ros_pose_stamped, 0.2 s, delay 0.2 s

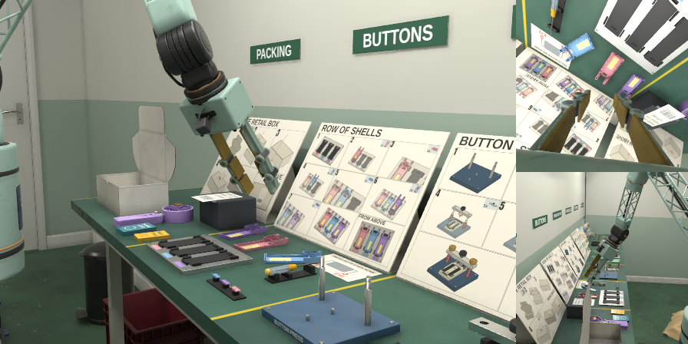R 579 -559 945, 53 10 -84, -41 90 -16, 60. Camera -5 -1573 1142, 49 86 -15, 87 -50 0
pose: {position: {x: 0.5789, y: -0.5588, z: 0.9447}, orientation: {x: -0.226, y: 0.932, z: -0.016, w: 0.282}}
gripper: {position: 0.0603}

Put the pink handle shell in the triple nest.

pose: {position: {x: 0.5644, y: -0.5718, z: 0.8774}, orientation: {x: -0.034, y: 0.957, z: 0.008, w: 0.288}}
